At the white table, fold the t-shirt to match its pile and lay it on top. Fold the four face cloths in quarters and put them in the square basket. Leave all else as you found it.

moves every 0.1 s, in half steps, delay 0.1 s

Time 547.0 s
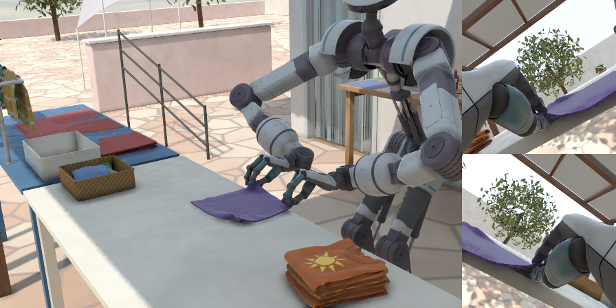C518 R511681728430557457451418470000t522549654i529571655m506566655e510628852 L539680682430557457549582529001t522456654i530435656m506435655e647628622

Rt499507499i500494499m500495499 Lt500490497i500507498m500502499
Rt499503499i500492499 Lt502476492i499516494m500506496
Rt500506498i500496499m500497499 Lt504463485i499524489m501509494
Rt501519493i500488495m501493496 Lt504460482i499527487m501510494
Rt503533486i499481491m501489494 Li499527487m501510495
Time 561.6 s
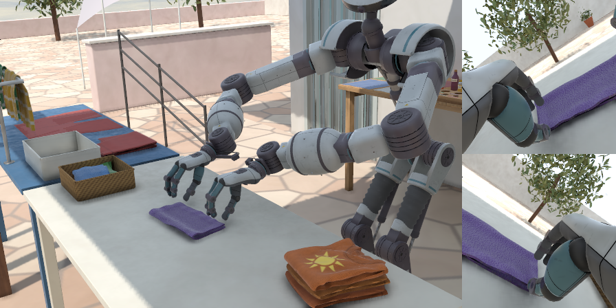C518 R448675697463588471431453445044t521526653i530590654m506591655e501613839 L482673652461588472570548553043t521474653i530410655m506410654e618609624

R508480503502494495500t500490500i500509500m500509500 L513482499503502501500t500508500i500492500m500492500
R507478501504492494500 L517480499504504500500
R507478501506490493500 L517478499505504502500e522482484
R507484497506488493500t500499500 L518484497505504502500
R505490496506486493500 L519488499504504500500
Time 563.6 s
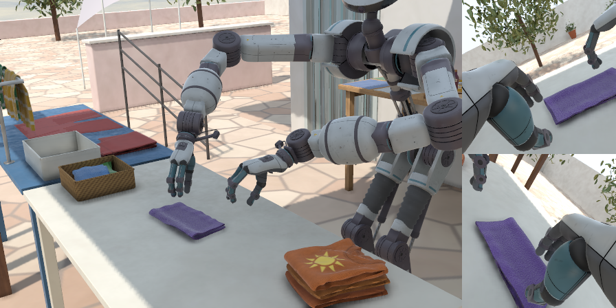C518 R451668685494598479474478406060t521518653i530598654m506598655e492569817 L500662652454588491574544550056t521480653i530404655m506403654e643601613

R498500486504482498500 L513498499503502501500
R498498479506476500500 L520496500505502502500
R501502476508472499500 L526498500505504502500
R503500471506470500500 L526496500503504503500
R502502473506470500500 L528500499505504502500
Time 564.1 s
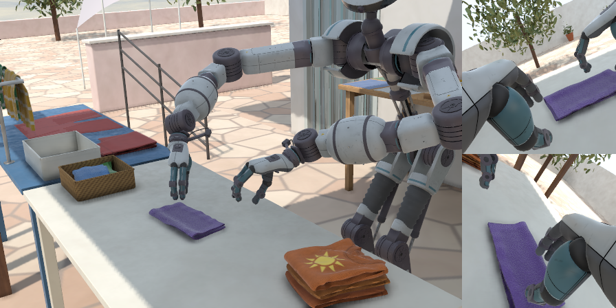C518 R451668679499599484496484401060t521518653i530598654m506598655e493586813 L506661652452587494575544550056t521480653i530404655m506403654e650601612

R503502475507470501500 L530502505505504502500
R502500478507468501500 L533500506505504502500
R503504477509466501500e512516430 L539500510505506502500e541492494
R504506474510464502500e514510420 L541500509506506504500e543492495
R504506472508464503500e518510414 L543500510506506504500e544496497
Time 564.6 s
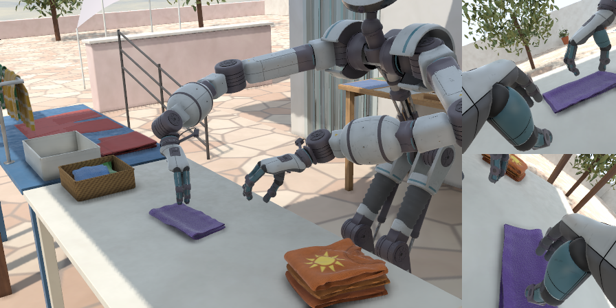C518 R453669673503600492531491405060t521518653i530598654m506598655e496593796 L516661655449586502576544548056t521480653i530404655m506403654e661600611

R503510475508466503500e524510412 L543502510505504502500e545496499
R503512477508470503500 L540500512505504502500e541496500
R503512481506474504500 L533500512503504503500e537496500
R503514486505476502500 L530502509503504501500
R502514488505482502500 L523502508503504501500
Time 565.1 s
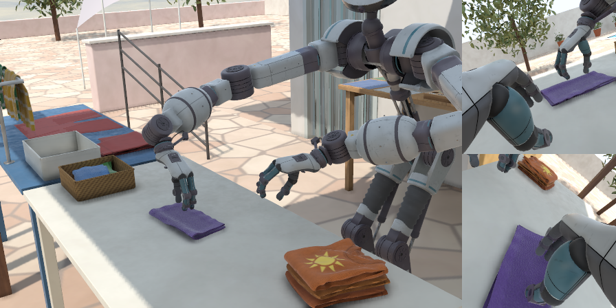C518 R453672668502600496553496415060t521518653i530598654m506598655e503596774 L525661657447585506576544547056t521480653i530404655m506403654e671599611

R502514488503488503500 L518500506
R500514494503492503500 L512500504503502501500
R499514498503496501500 L505500502
R502518499
R500524500
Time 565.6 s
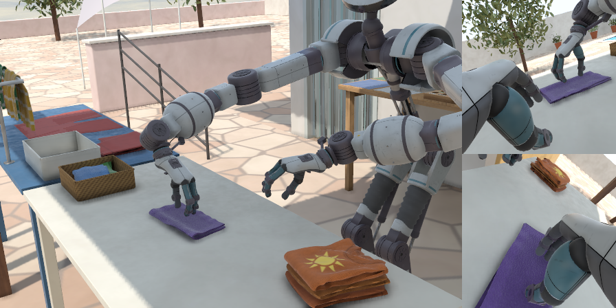C518 R454677667501600499559498419060t521518653i530598654m506598655e508598764 L528661658447584508577544547056t521480653i530404655m506403654e675599611

R500526500
R500524500
R500520500
R499514498
R499510498
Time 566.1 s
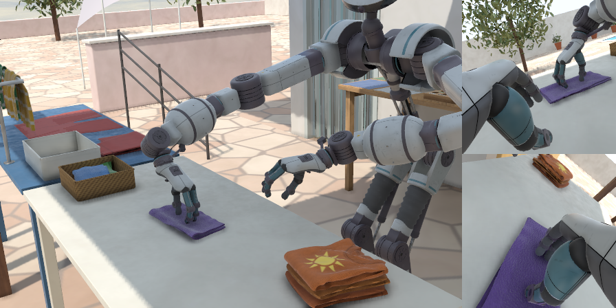C518 R454681666501600498559498419060t521518653i530598654m506598655e511601760 L528661658447584508577544547056t521480653i530404655m506403654e674599611

hold
hold
Rm500501500
Ri500501501 L500500500
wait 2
R503504503500502500500m499501500
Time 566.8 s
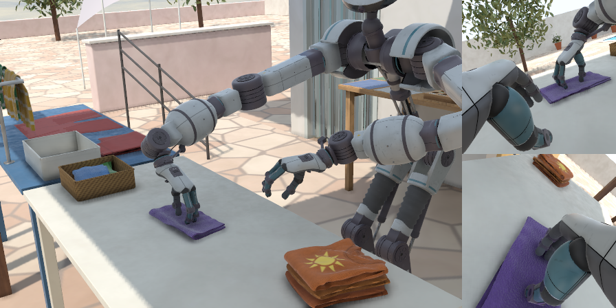C518 R454682666501600499559498419060t521518653i530598655m506598654e512601759 L528661658447584508577544546056t521480653i530404655m506403654e675599611

R506504504500506500500
R508504508500510500500
R512504508500512500500t501500501
R515504509500514500500i500501499
R516504508499516498500e472492564
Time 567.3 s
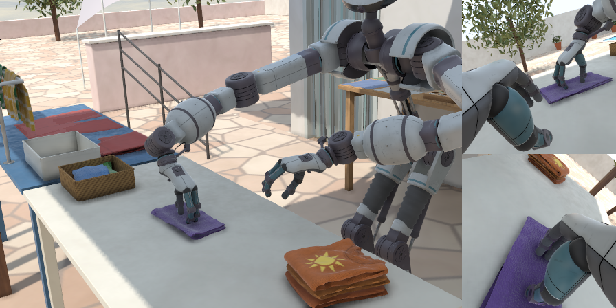C518 R456682668500600499550499413060t520518654i529598655m505599654e504601774 L528661658447584508577544546056t521480653i530404655m506403654e675599611

R517504510499518498500t502500500i501501499m501500500e473490561
R518504512499518498500i501501500e478490561
R520502511497520499500
R522504512499522498500
R522504512499524498500t502499499
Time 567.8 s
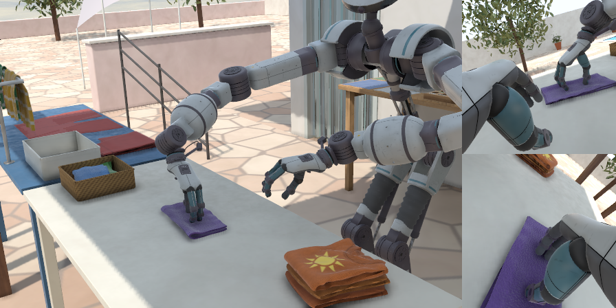C518 R461682670500600499534499406060t521518654i530599654m506599654e498597789 L528661658447584508577544546056t521480653i530404655m506403654e675599611

R522504512499524498500m500499500
R522502512497524499500t502499500
R525504513499526498500i500500501e488466540
R525502513500526500500i500499501
R525502513500526500500
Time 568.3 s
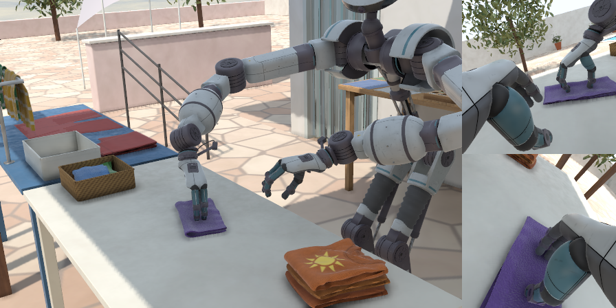C518 R467682673500600499511499401060t522518653i530599655m506599654e495589800 L528661658447584508577544546056t521480653i530404655m506403654e675599611

R527504513499528498500
R527502513499528498500
R527504513500528500500
R527504513500528500500m499499500
R527502513499528498500i499500499e500450496
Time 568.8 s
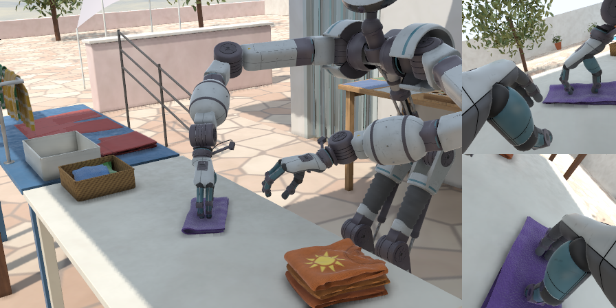C518 R473682677499600498485498401060t522518653i530598655m506598654e494572801 L528661658447584508577544546056t521480653i530404655m506403654e675599611

R527504513501528497500e498486512
R525504513502530499500t500499501e497514523
R522502512500530500500m500500501
R522504510500530500500
R524504510500528500500i501500500m501500500
